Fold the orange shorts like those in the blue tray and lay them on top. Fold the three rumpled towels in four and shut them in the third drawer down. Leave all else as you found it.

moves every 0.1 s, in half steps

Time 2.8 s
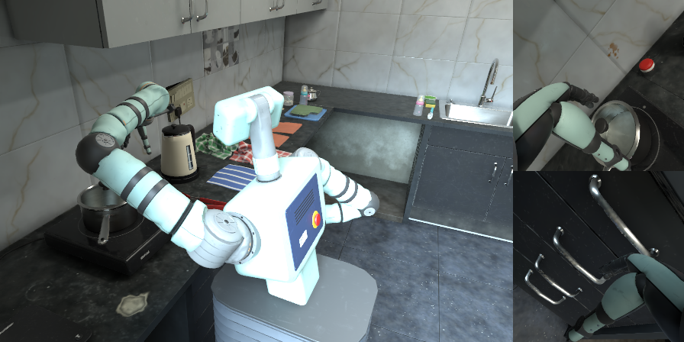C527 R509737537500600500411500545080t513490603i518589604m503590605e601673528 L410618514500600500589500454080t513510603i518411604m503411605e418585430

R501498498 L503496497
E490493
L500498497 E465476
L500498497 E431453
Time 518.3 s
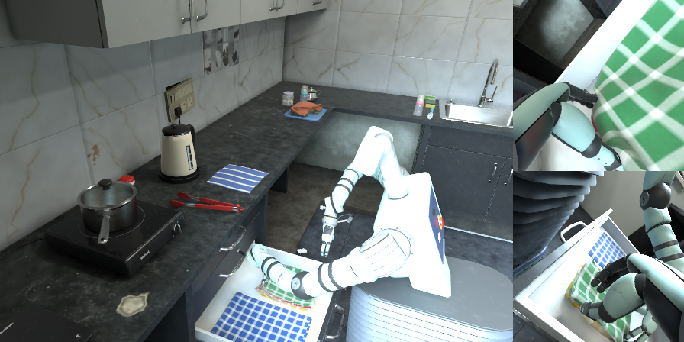C527 R580753561500600499457499410025t512520604i518558605m504559605e631681635 L520786560500600499459499409080t513511603i518411604m503411606e545724481

hold
Lt501500500i500497499
Lt500499500
hold
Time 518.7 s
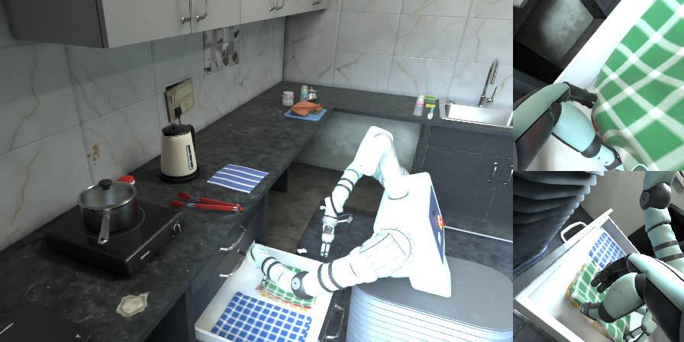C527 R580754561500600499457499410025t512520604i518558605m504559605e631682635 L520786560500600499459499409080t513510603i518409604m503411606e546724481

Lt500499500
Lt500498500i500501500
hold
Lt500498500
Lt500497501i500502501
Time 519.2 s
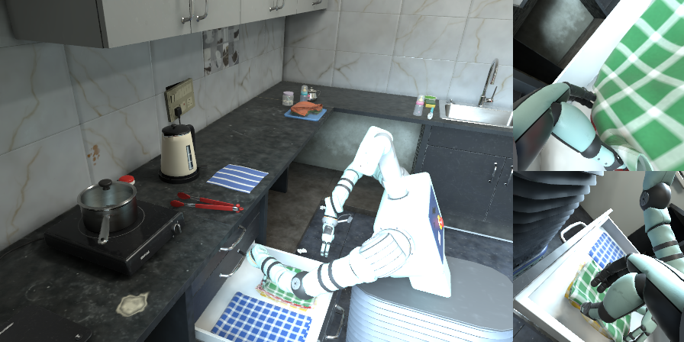C527 R580753561500600499457499410025t512520604i518558605m504559605e631681635 L520786560500600499459499409080t513508603i518409603m503411606e546724481

Lt500498500
Li500503501
Li500503501
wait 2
L501488497i500503501
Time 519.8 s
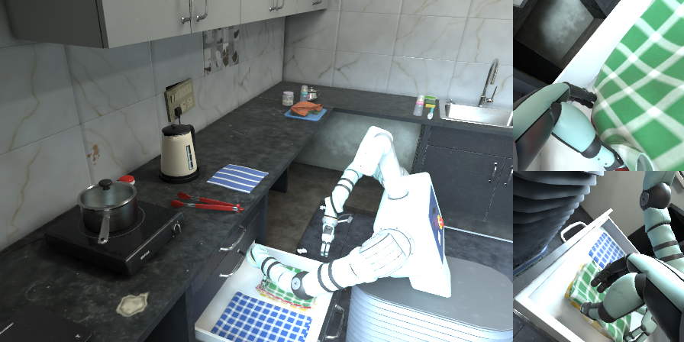C527 R580753561500600499457499410025t512520604i518558605m504559605e631681635 L520786560500600499459499409080t513507603i518410604m503411606e546724481

L501478497
L499470498t500501501
L501466497t500503501i500500501
L501462497t500504500i500499500
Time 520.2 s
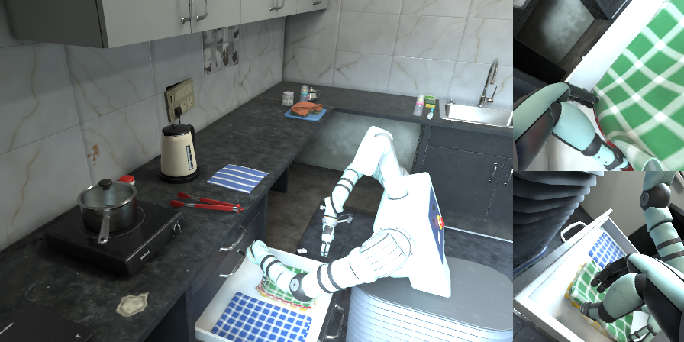C527 R580753561500600499457499410025t512520604i518558605m504559605e631681635 L520781560499600499459499409080t513508604i518412605m503411606e544724478

L501460497
L501452497
L503444497i500499500
L502442495
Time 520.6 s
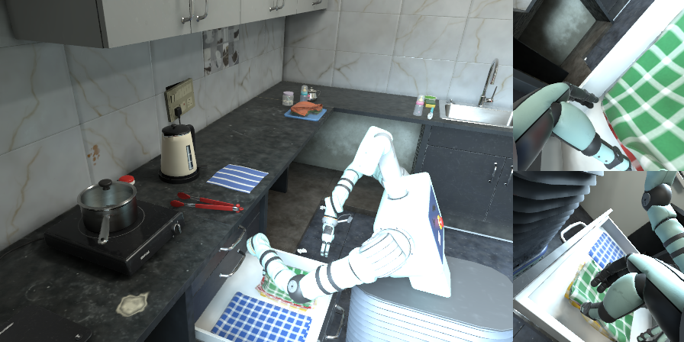C527 R580753561500600499457499410025t512520604i518558605m504559605e631681635 L520771560499600499459499409080t513511603i518411604m503411606e542722475

L503442492t499498501i500501501m500502500
L506448484501494497500
L509456476501486497500t500496501i500503501m500502500
L509458463500484500500t500495502m500499500
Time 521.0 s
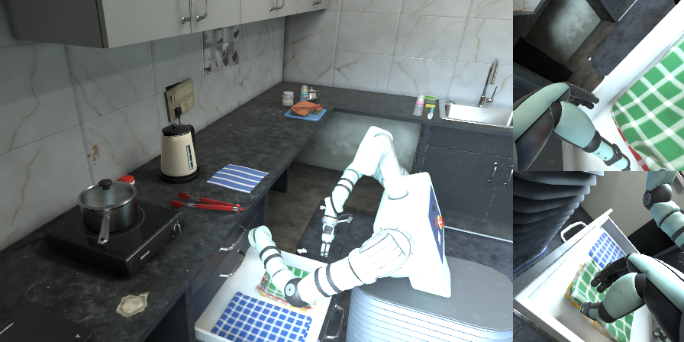C527 R580754561500600499457499410025t512520604i518558605m504559605e631681635 L521760557500600500464500407080t513509604i518413605m503412605e539722469

L512460449500484500500t500488503i500506502m500502500
L516462438500484500500t500497500i500503500m500504500
L516464429499484498500t500498500i500502500
L517464422499482498500t500501499i500500499m500504500e507506424
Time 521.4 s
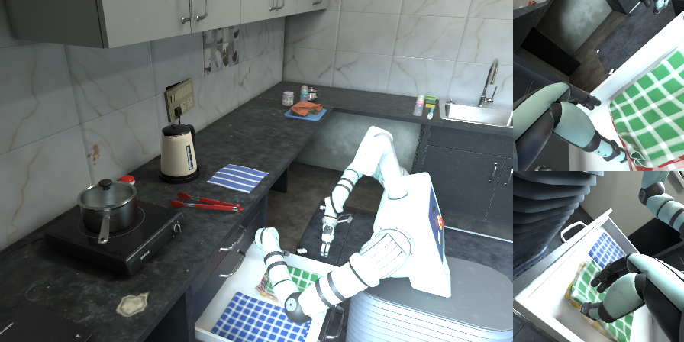C527 R580753561500600499457499410025t512520604i518558605m504559605e631681635 L524752544499600500477500403072t513502605i517419607m503415605e538723454

L519466417499482498500t500498499i500498499m500505500
L520470414499484498500
L520470414499484498500t500497500i500498499m500505500
L519472417499484498500i500494499m500501500
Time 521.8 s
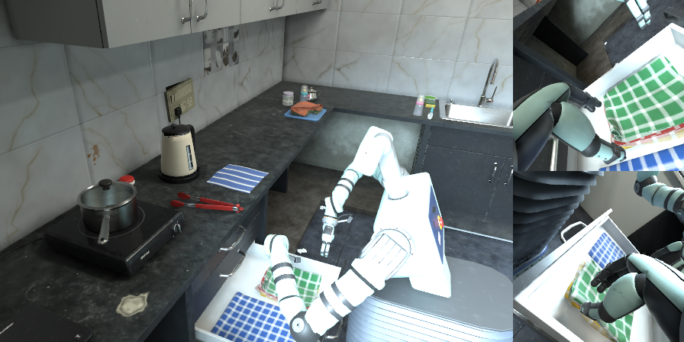C527 R580753561500600499457499410025t512520604i518558605m504559605e631681635 L528745525499600500490500400066t513500605i517421607m503420605e541722435

L517476422499484498500t500489501i500501500m500503500
L516478429499484498500t500497500i500497498m500504500e527488433
L515480436499484498500t500498500i500503499m500505500
L512484449500482500500t500500499i501502498m500505500
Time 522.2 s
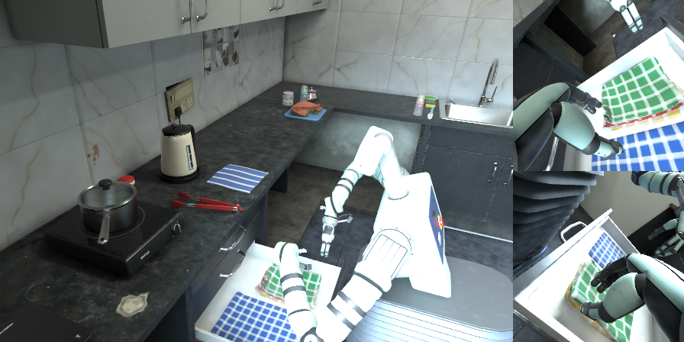C527 R580753561500600499457499410025t512520604i518558605m504559605e631681635 L531740509500600500503500400058t513494605i517422607m503425605e546719418

L508488464500484500500
L504492480499490498500t500501500i500502499m500501500
L501496493t500491499m500504499
Lt500499500m500501500
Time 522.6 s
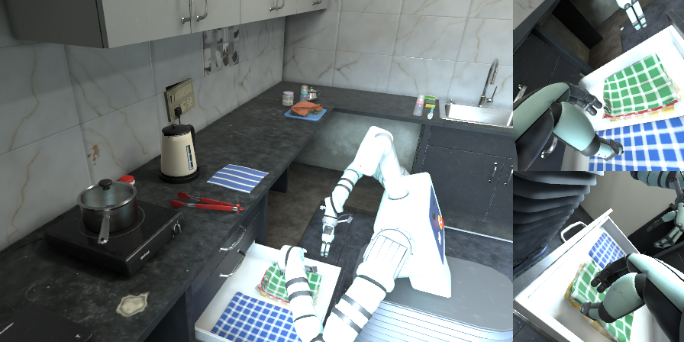C527 R580753561500600499457499410025t512520604i518558605m504559605e631681635 L532739504500600500511500401053t513493605i518426606m503428605e549717413

Lt500498500i500501500m500501500
Lt500504500i500502499m500498500
Li500502500m500499500
Lt500502500
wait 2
L499506513500508500500t500498500i500502500m500502500
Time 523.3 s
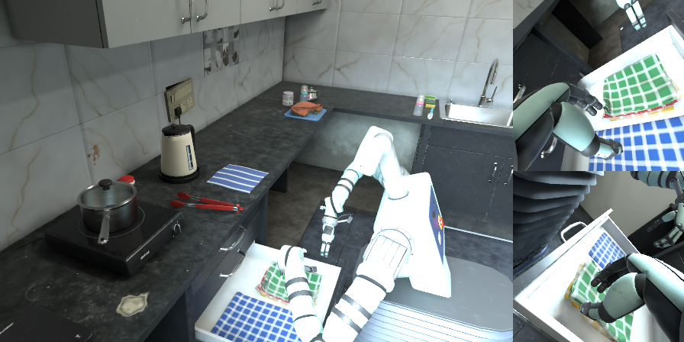C527 R580753561500600499457499410025t512520604i518558605m504559605e631681635 L532739504500600500511500401053t513493604i517428606m503428605e548717413

L497516528500516500500t500495500
L493522538500520500500t501485499i500508500m500505500
L494524545501520502500t500496500i500503500
L493526547501518502500m500502500
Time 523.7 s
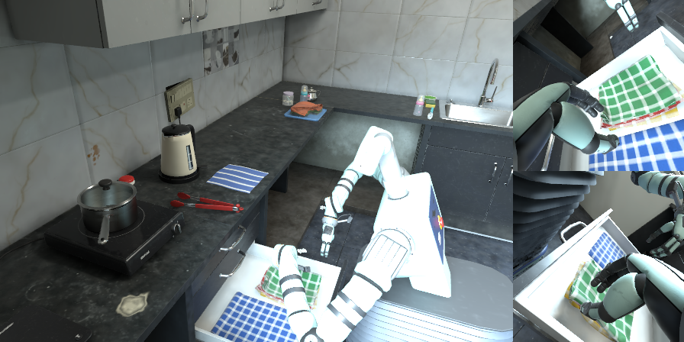C527 R580753561500600499457499410025t512520604i518558605m504559605e631681635 L531744512500600500497500400038t513484604i517433606m503432605e545720422

L490530551500518500500t500495499i500504499m500504499e490524560
L492532554500518500500t500499500i500503500m500502500
L492532554501518502500t500497500i500503500
L491532552501518502500t500488498i500509499m500505500
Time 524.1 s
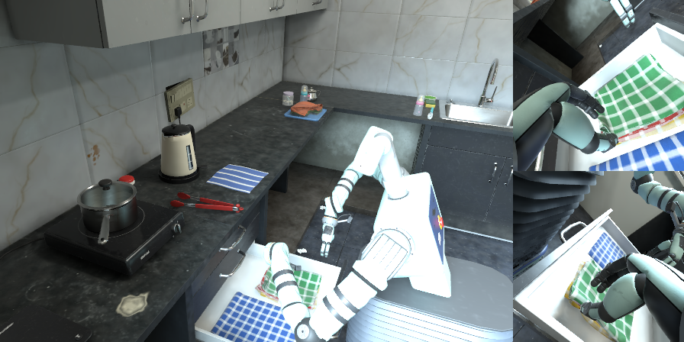C527 R580753561500600499457499410025t512520604i518558605m504559605e631681635 L528752525501600500482500402035t513483604i517436605m503435605e543725435

L490534551501518502500t500497500i500505500
L490534546501518502500m500505500
L491534539501518502500t500500501i500502500m500501500
L494532531501518502500t501488497i500508498m500503499
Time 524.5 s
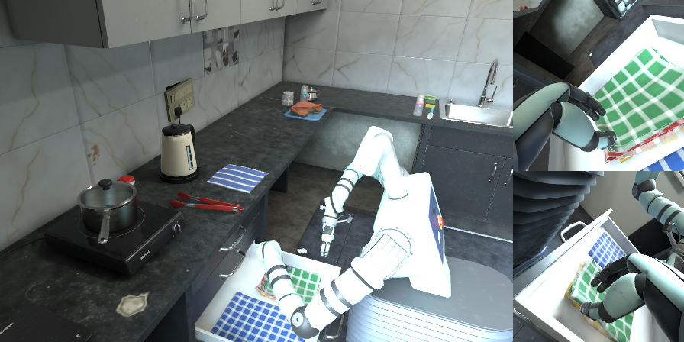C527 R580753561500600499457499410025t512520604i518558605m504559605e631681635 L526761535500600499468499405026t513479604i517441605m503440605e542726447

L494530525503516501500t500499500i500502500m500504500
L495532518500510500500t500493498i500505499m500504499
L496532511500504500500t499506502i500497501m500500501
L497534508501502502500t500500501i500501500m500500501
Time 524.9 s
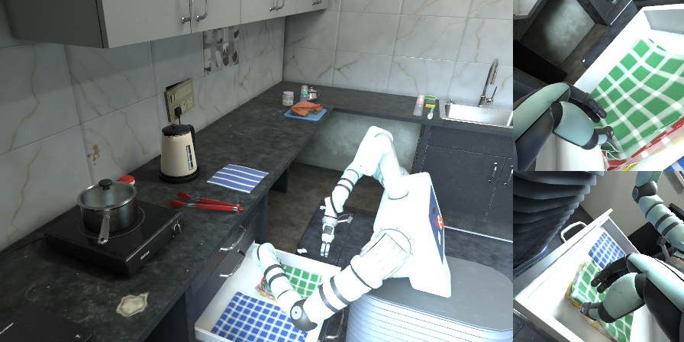C527 R580753561500600499457499410025t512520604i518558605m504559605e631681635 L525768540500600500460500408015t513473603i517446604m503443604e543727453

L499534507t499505502i500497501m500500501
L498532505501502502500
L498530505t500503500
L495522504500502500500
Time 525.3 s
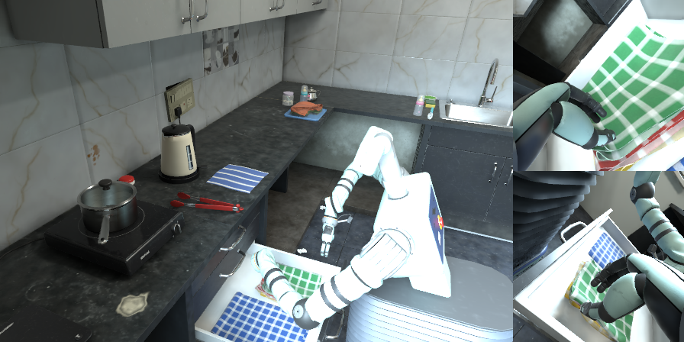C527 R580753561500600499457499410025t512520604i518558605m504559605e631681635 L524777541500600500459500409021t512477605i517444605m503443605e545729456

L494514505
L490508507
L487504506
L483500506
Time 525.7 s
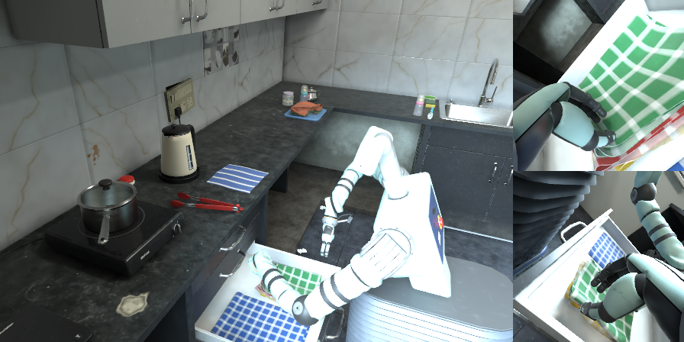C527 R580753561500600499457499410025t512520604i518558605m504559605e631681635 L522780543500600500458500409022t513478604i517444605m503443605e545729460

L481498506
L482498508
L482500508
L481502506
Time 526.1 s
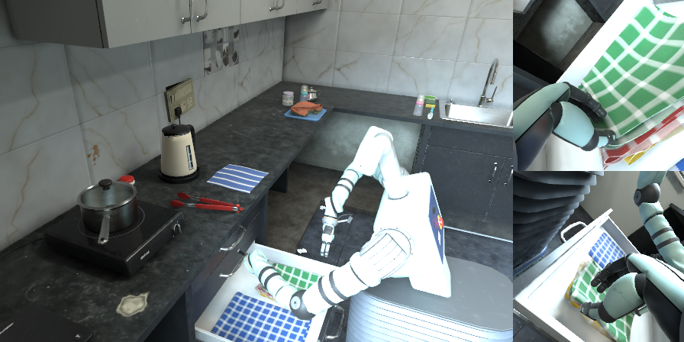C527 R580753561500600499457499410025t512520604i518558605m504559605e631681635 L517780545500600500458500409022t513478604i517444605m503443605e543727464

L483502506
L487502506
L491504504
L495506502
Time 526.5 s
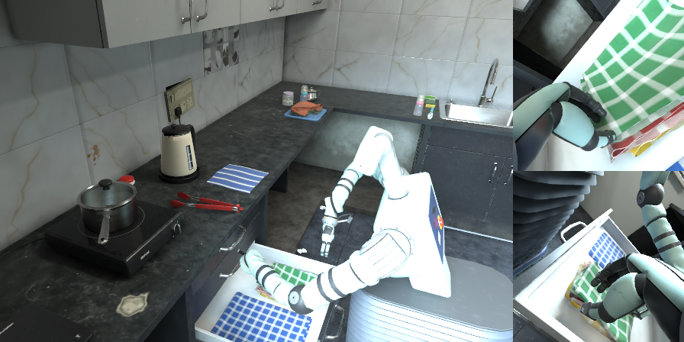C527 R580753561500600499457499410025t512520604i518558605m504559605e631681635 L514782547500600500458500409022t513478604i517444605m503443605e542725467

L498508501
L499508498
L501506497
hold
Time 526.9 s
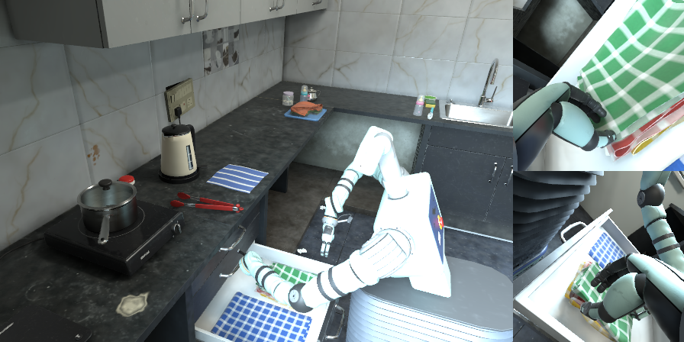C527 R580753561500600499457499410025t512520604i518558605m504559605e631681635 L514784547500600500458500409022t513478604i517443605m503443605e542725469

hold
L501492497i501500500
L499486498
L500476500
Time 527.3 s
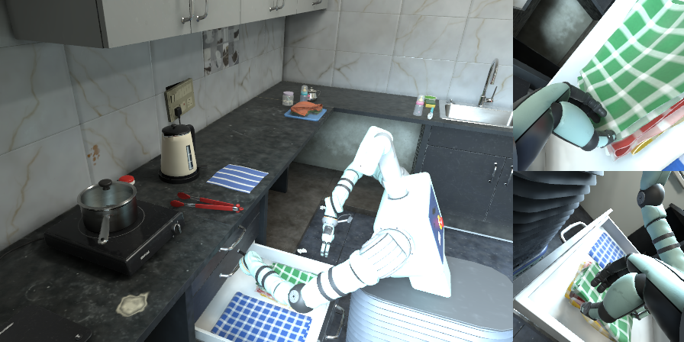C527 R580754561500600499457499410025t512520604i518558605m504559605e631681635 L513783547500600500458500409022t513478604i518444605m503443605e542725468

L500466500
L502460499
L501456497t500501500i499499500m500499500
L504448494
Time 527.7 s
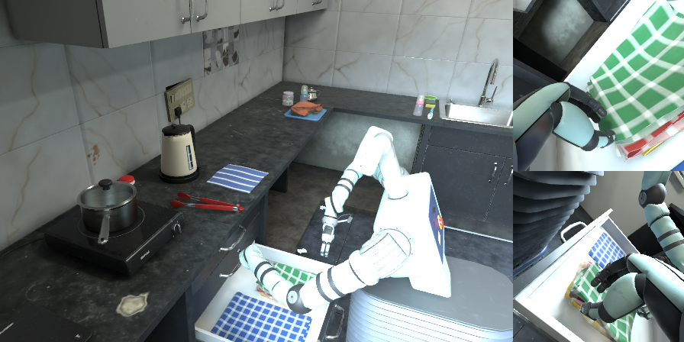C527 R580753561500600499457499410025t512520604i518558605m504559605e631681635 L513775547500600500458500409022t513478604i518443605m503443605e540724466

L505440491t500502500i500498500m500498500
L506440489
L506450489e491494489
L505470491e497498499
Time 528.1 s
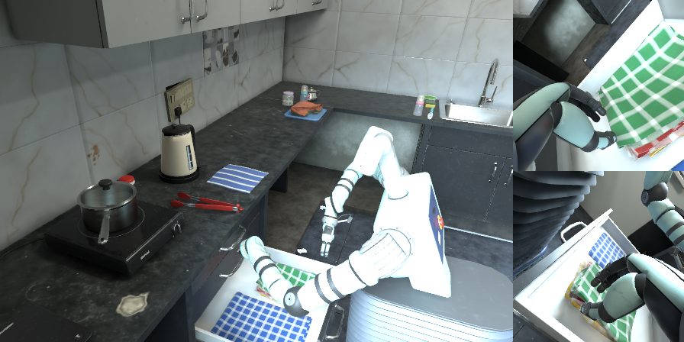C527 R580753561500600499457499410025t512520604i518558605m504559605e631681635 L514763545499600500458500409026t513480604i518442605m503441605e537722461

hold
L502496499
R501498497
R502498495t500502500i500498500m500498500 L501494497t500501500i500499500m500499500
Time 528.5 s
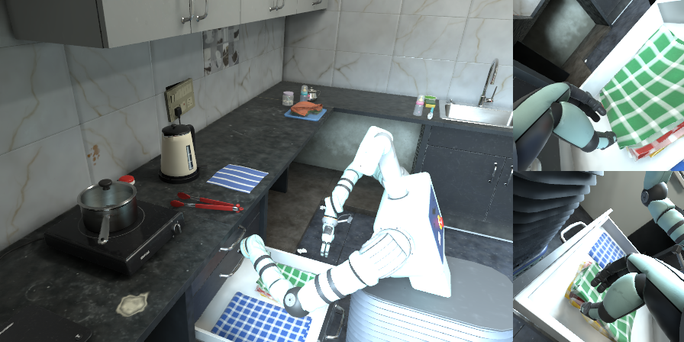C527 R580754561500600499457499410025t512520604i518558605m504559605e631682635 L514762545500600500458500409026t513480604i518441605m503441605e538722461

R508498483t501505499i500497499 L503486488500494500500
R513500470t500502500i500498500m500498500 L506476475500488500500t500502500i500498500m500498500
R519502459t500504499i500498499m500498499 L508466465500486500500
R522504453503500501500t501511497i499493498m500496498 L510462460500484500500t500503500i500498500m500498500
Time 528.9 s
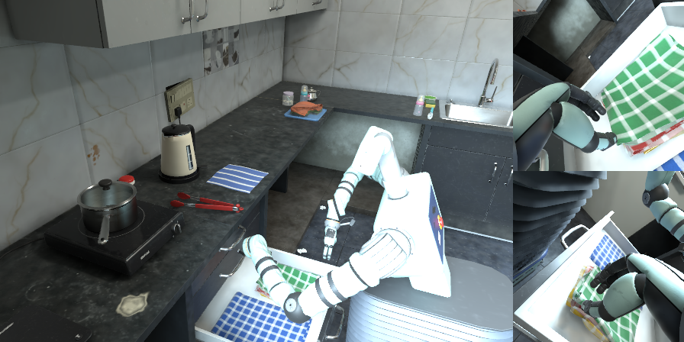C527 R583754555500600499457499410020t513523604i518556605m504557605e629686634 L515758540500600500465500406029t513482604i518440605m503439605e537722454

R523504450t500503500i500497500m500496500 L513460457500484500500t500502500
R523504450m500497501 L512462455502484499500t500502500i500498500m500498500
R527504453t499498502i500500502m500497501 L512466453502486499500
R528506455t500501501i500498501m500496500 L511470451499486498500t500502500i500498500m500498500
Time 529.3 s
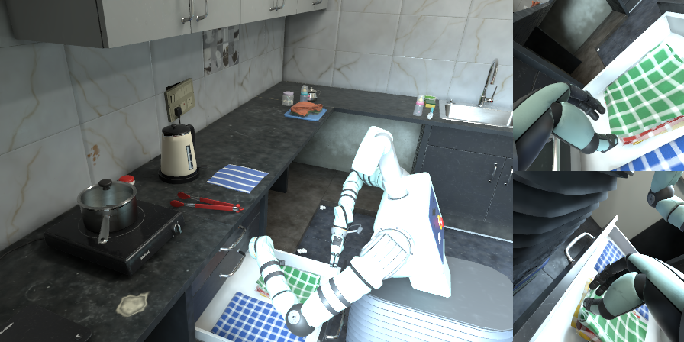C527 R588756545500600500457500410013t513527604i518553605m504552605e627696630 L518750530499600501477500403033t512484604i518438606m503437605e538721442

R530508456t500503500i500496500m500496500 L509476448499484498500t500502500i500498500m500498500
R534510458t501506498i500495498m500497499 L509482443499482498500t500502500i500498500m500498500
R536512459t501515495i500490496m500495498e512558473 L507484438500484500500t500502500i500498500m500498500
R535514460t500502500i500496500m500496500e564596453 L507486433500484500500t500502500i500498500m500498500e524494441
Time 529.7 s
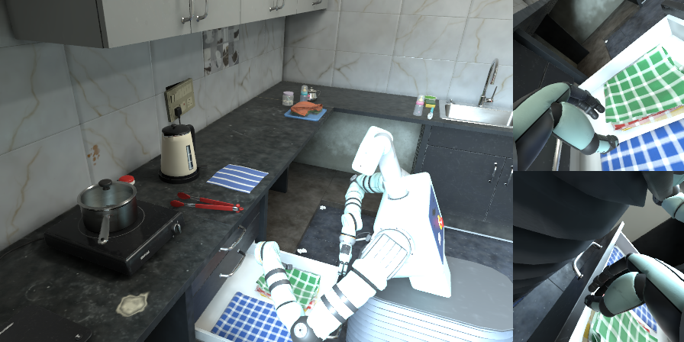C527 R594759535500600500457500410001t513534603i518546604m504548604e627708625 L519746517499600501490501401038t512486604i518435606m503435606e541719428

R529514472i500500502m500497501e575588453 L507486429499482498500t500503500i500498500m500498500e529492438
R523514483t499497502i500500501m500497501e544544471 L506484427499482498500i500498500
R511518491t500500501i500496500m500496500 L505488428500484500500t500503500i500497500m500498500
R503522497t500502501 L505490428498484501500m500498500
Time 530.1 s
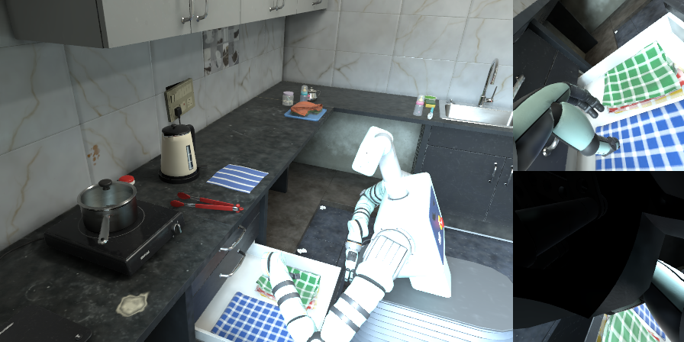C527 R599763531500600500457500410000t513533604i518545605m504543605e639721618 L520743501499600501504501400043t512488604i518433606m503433606e548716413

R502526499t500503500 L505490429497484499500t501503500i499498500m500497500
R502528499t500503500 L503490435499484498500i499498500
R500526500t501510496i499493497m500497498 L504490441500482500500t500502500i500498500m500498500e540486458
R501524502t502520491i498486494m500493497 L505492447500482500500t500502500i500498500m500498500e540490467
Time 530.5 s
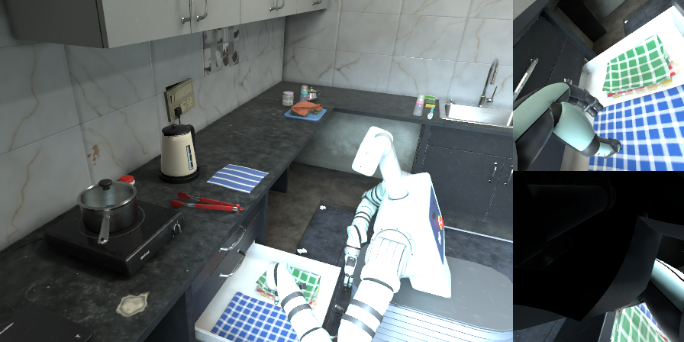C527 R599769530500600500457500410000t513535604i518543605m504541605e641722617 L521742486500600501517501401048t513491604i517430606m503430606e557711400

R501520502t502513495i499491496m500496498 L503494457497484499500t500502500i500498500m500498500
R500514500t501503499i499497499m500499500 L503494468497484499500t500502500i500498500
R502508499t501500500i498499500m501501500 L502496484500490500500
L502496495
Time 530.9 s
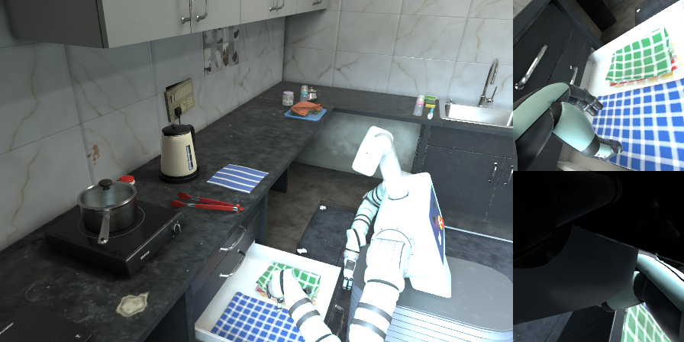C527 R599773531500600500457500410000t512536604i518543606m503541605e642723616 L521741479500600500527500404052t513493604i518428606m503429606e563709395

hold
Rt500502499m500499500
hold
Ri500498499
R501496502
hold
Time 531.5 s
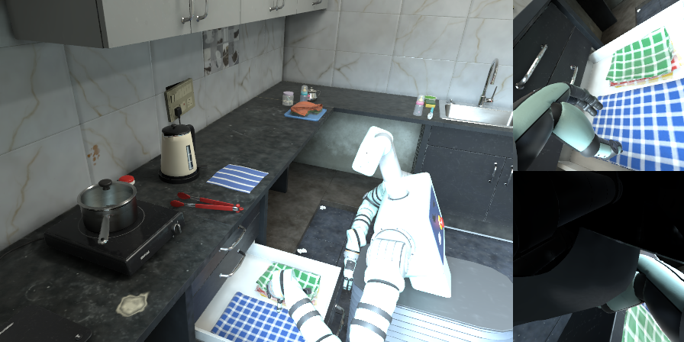C527 R599773531500600500457500410000t512535604i518542605m504541605e642723616 L521741479500600500527500404052t513493604i518428606m503429606e563709395

R501498502
hold
hold
R498498501
R495498502
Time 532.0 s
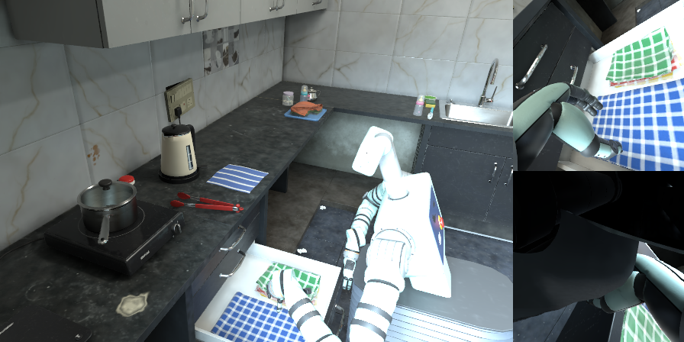C527 R598773531500600500457500410000t512535604i518542605m504541605e642723616 L521741479500600500527500404052t513493604i518428606m503429606e563709395

R494496505
R492496506
R487496506t501503499i499497499
R487496506
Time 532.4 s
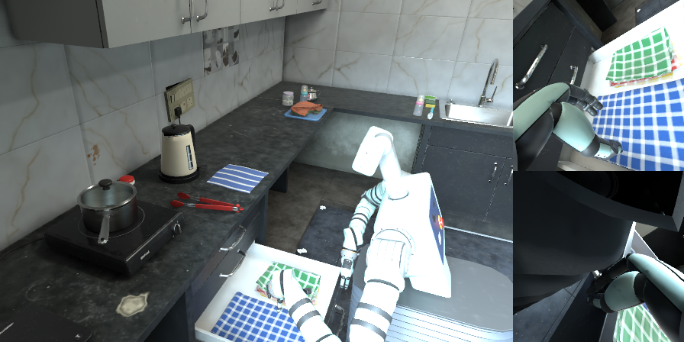C527 R596773532500600500457500410000t512535604i518542605m504541605e640722617 L521741479500600500527500404052t513493604i518428606m503429606e563709395

R488498508
R483498510
R479498512i500498499
R479498512502502504500
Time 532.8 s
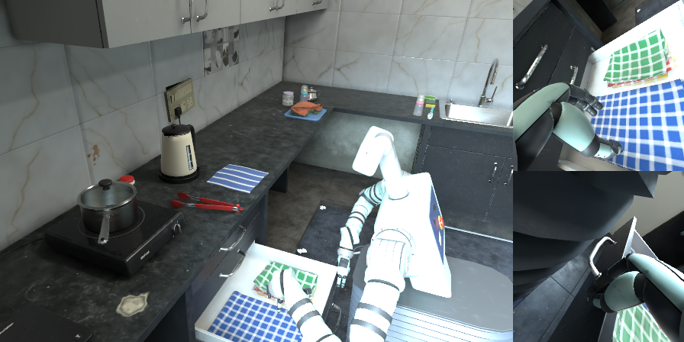C527 R592773534499600501457500410000t512535604i518542605m504541605e637720618 L521741479500600500527500404052t513493604i518428606m503429606e563709395

R476498511503502507500
R473498512503500507500t500503499
R472498515502500505500
R470496516502502505500
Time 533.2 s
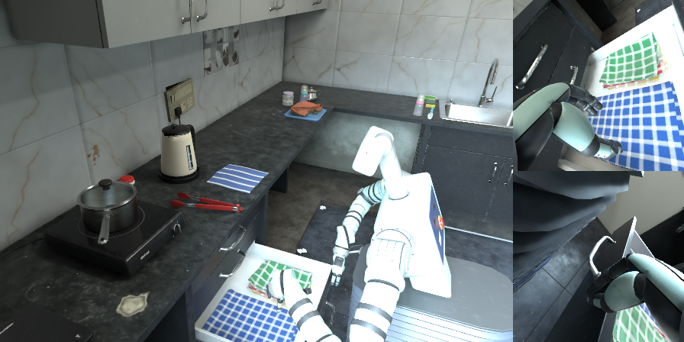C527 R587773537495600503457500410000t512535604i518542605m504541605e635719619 L521741479500600500527500404052t513493604i518428606m503429606e563709395

R468496517503502507500
R466498518503500507500
R465498516502500505500
R467496515503502507500
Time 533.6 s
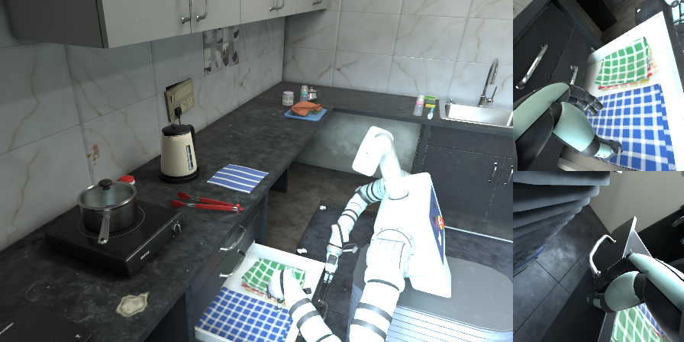C527 R579773540491599505457501410000t512535604i518542605m504542605e632718619 L521741479500600500527500404052t513493604i518428606m503429606e563709395

R466496518505500511500
R466498518506500513500
R466498518507502515500t501503499i499497499
R465496516506500517500
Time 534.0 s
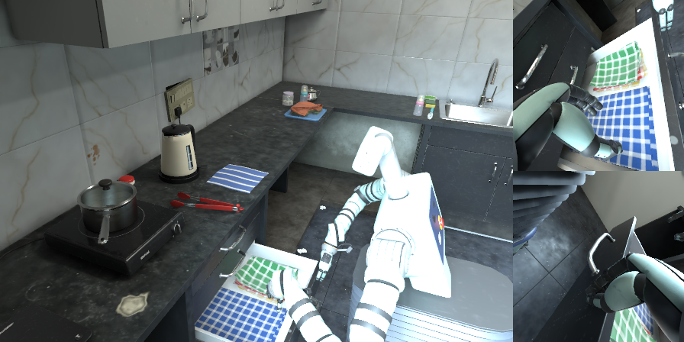C527 R572773544481598509457500410000t512535604i518542605m504542605e631717619 L521741479500600500527500404052t513493604i518428606m503429606e563709395

R464496518506500517500
R463496519507500516500
R463498519507500516500
R463498519507502516500
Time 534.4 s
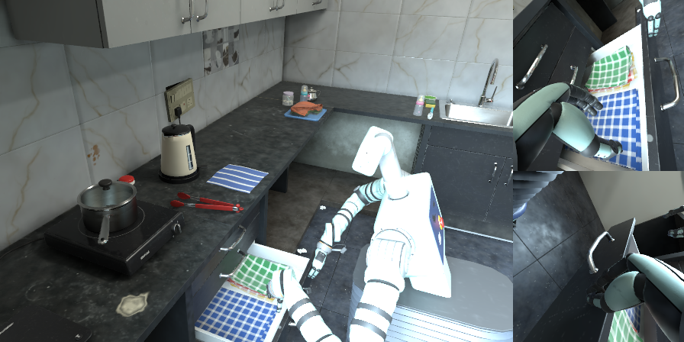C527 R564773548470594514457500410000t512535604i518542605m504542605e630718619 L521741479500600500527500404052t513493604i518428606m503429606e563709395

R463496519507502516500i500498499
R460496518507500515500
R460498518507500515500
R461498520507500516500
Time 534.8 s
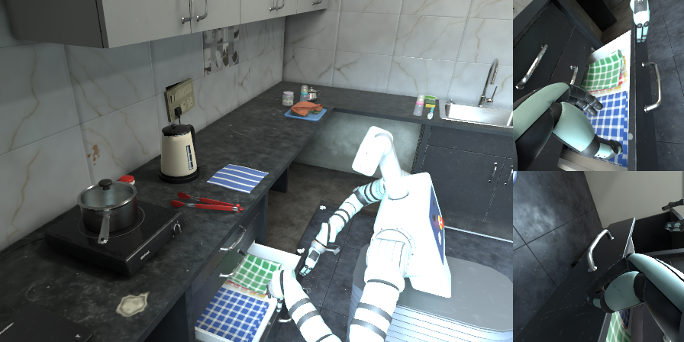C527 R555773552460590519456500410000t512535604i518543605m504541605e629718618 L521741479500600500527500404052t513493604i518428606m503429606e563709395

R461496520507500516500t500502499
R461496520507500515500
R459498521507500515500
R459498521507500515500
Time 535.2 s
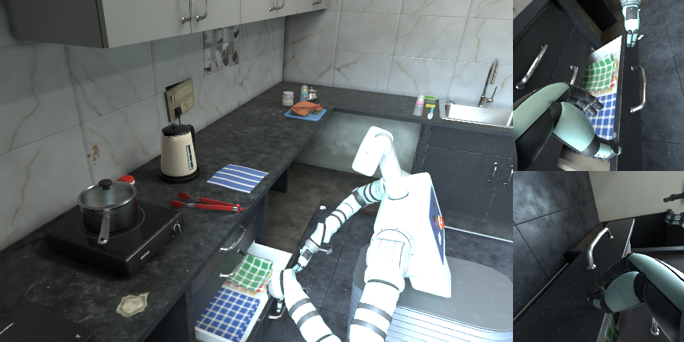C527 R546773556451584523457500410000t512535604i518543605m504541605e627719617 L521741479500600500527500404052t513493604i518428606m503429606e563709395

R457498522507500515500
R456498520507500515500
R457498522507500516500
R457496522507500516500t501504500i500497500
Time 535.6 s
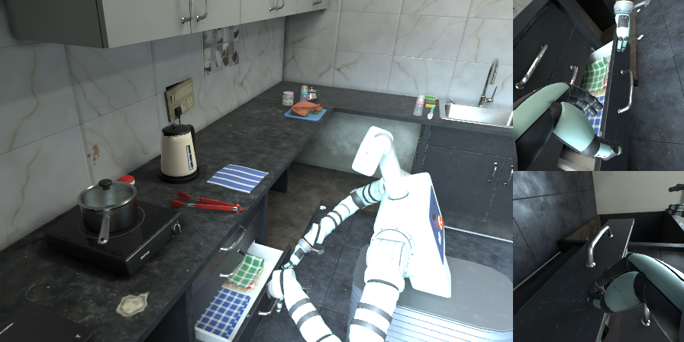C527 R536773561442577527457500410000t512535604i518543605m504541605e625720616 L521741479500600500527500404052t513493604i518428606m503429606e563709395

R460496518507500515500
R462498517507500515500
R464498518507500515500i499497499
R466498518506500513500
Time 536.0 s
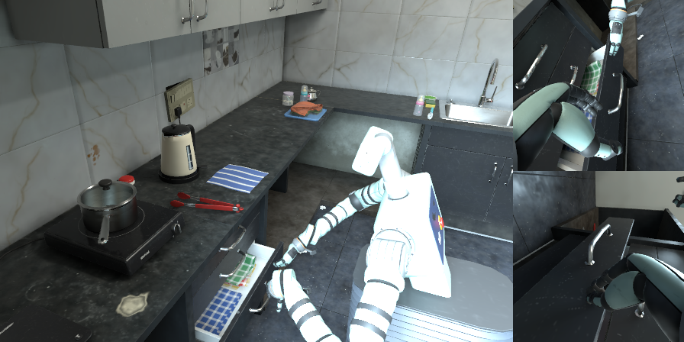C527 R528773565434569531457500410000t512535605i518543606m504541605e623721613 L521741479500600500527500404052t513493604i518428606m503429606e563709395

R468498517504500509500i499496499
R468498517503502507500
R467498515502502505500
R468496517502500505500t500503499i500498499
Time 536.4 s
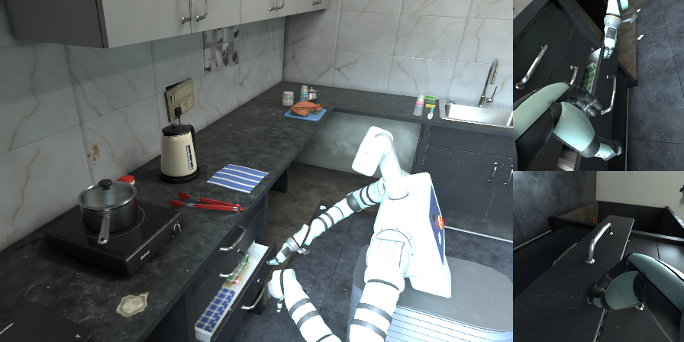C527 R520773568431565533457500410000t512535605i518541605m504540605e619722612 L521741479500600500527500404052t513493604i518428606m503429606e563709395

R470496516502500505500
R471498513502500505500i500499500
R471498513502500505500
R474496514502500505500t501503498
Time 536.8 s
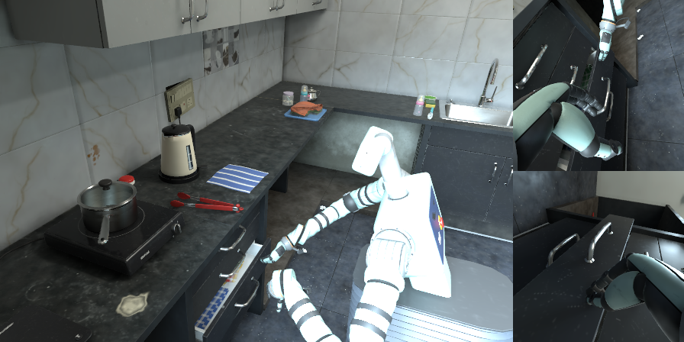C527 R514773571429561534457500410000t512534605i518542605m504540604e615721610 L521741479500600500527500404052t513493604i518428606m503429606e563709395

R477496513502500505500
R481498511502500505500t501504498
R484498509502500504500i500498499
R488498508502500504500
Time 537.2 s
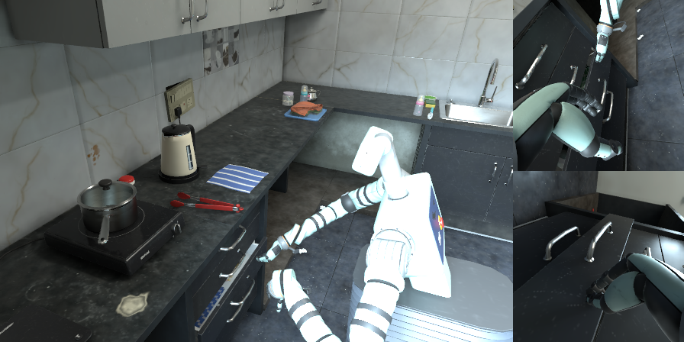C527 R510773573427558535457500410000t512534604i518541605m504540604e613721609 L521741479500600500527500404052t513493604i518428606m503429606e563709395

hold
R499496503
hold
Rt500504499
Ri501500500
R499496503
R495496504i500501500
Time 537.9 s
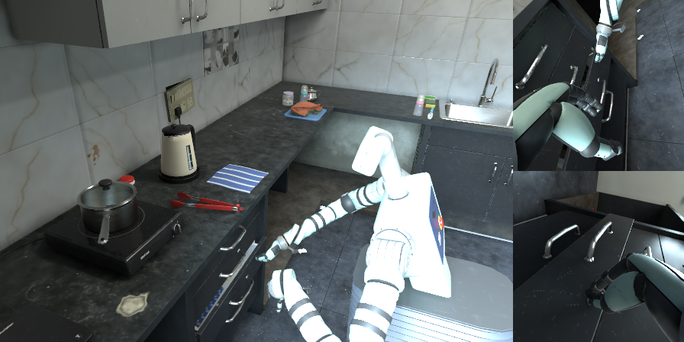C527 R509773574426558535457500410000t512534604i519540605m504540604e613721609 L521741479500600500527500404052t513493604i518428606m503429606e563709395

R494496505
R493498503
R493498503t500503499
R492496506
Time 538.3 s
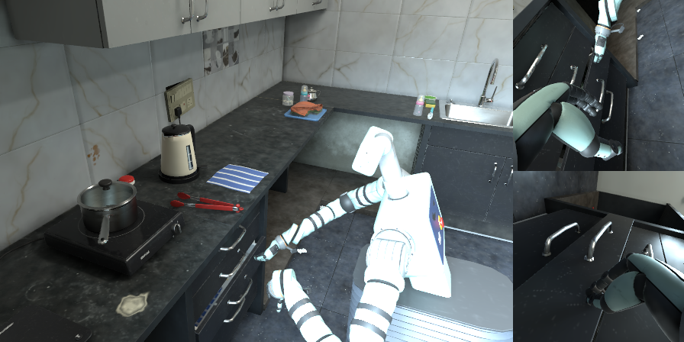C527 R507773574426558535457500410000t512534604i518540605m504540604e611720608 L521741479500600500527500404052t513493604i518428606m503429606e563709395

R492498506
R492498506
R492498506
R489496505
